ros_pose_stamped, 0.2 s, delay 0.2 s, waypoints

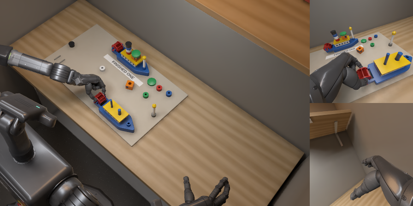R 327 -472 405, 86 38 -33, 49 -80 34, 96, tips 15 -12 123, 21 106 124, 4 106 125, -13 107 122, -28 104 102. L 450 163 70, -3 -44 -90, -100 4 1, 20, tips 15 -22 124, 15 -68 126, 6 -45 63, -10 -43 56, -22 -42 51. Base. Camera -60 -574 1405, 41 33 -85, 67 -74 3
right_pose: {position: {x: 0.3271, y: -0.4723, z: 0.4050}, orientation: {x: -0.754, y: -0.315, z: -0.577, w: 0.014}}
right_gripper: {position: 0.0960}
right_thumb: {thumb_x: 0.0149, thumb_y: -0.0120, thumb_z: 0.1231}
right_index: {index_x: 0.0211, index_y: 0.1056, index_z: 0.1242}
right_middle: {middle_x: 0.0039, middle_y: 0.1063, middle_z: 0.1253}
right_ring: {ring_x: -0.0125, ring_y: 0.1067, ring_z: 0.1216}
right_little: {little_x: -0.0281, little_y: 0.1044, little_z: 0.1022}
left_pose: {position: {x: 0.4500, y: 0.1630, z: 0.0698}, orientation: {x: 0.675, y: -0.702, z: 0.156, w: 0.168}}
left_gripper: {position: 0.0197}
left_thumb: {thumb_x: 0.0153, thumb_y: -0.0215, thumb_z: 0.1243}
left_index: {index_x: 0.0154, index_y: -0.0676, index_z: 0.1255}
left_middle: {middle_x: 0.0061, middle_y: -0.0448, middle_z: 0.0628}
left_ring: {ring_x: -0.0097, ring_y: -0.0427, ring_z: 0.0556}
left_little: {little_x: -0.0219, little_y: -0.0418, little_z: 0.0508}
base: {forward: 0.0000, left: 0.0000, turn_left: 0.000}

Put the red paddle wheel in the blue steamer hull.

right_pose: {position: {x: 0.3271, y: -0.4715, z: 0.4053}, orientation: {x: -0.754, y: -0.315, z: -0.577, w: 0.013}}
left_pose: {position: {x: 0.4499, y: 0.1625, z: 0.0654}, orientation: {x: 0.675, y: -0.702, z: 0.156, w: 0.167}}
left_gripper: {position: 0.0055}
left_thumb: {thumb_x: 0.0156, thumb_y: -0.0300, thumb_z: 0.1228}
left_index: {index_x: 0.0161, index_y: -0.0597, index_z: 0.1238}
left_middle: {middle_x: 0.0061, middle_y: -0.0445, middle_z: 0.0630}
left_ring: {ring_x: -0.0098, ring_y: -0.0429, ring_z: 0.0553}
left_little: {little_x: -0.0216, little_y: -0.0418, little_z: 0.0508}
base: {forward: 0.0002, left: 0.0005, turn_left: 0.000}
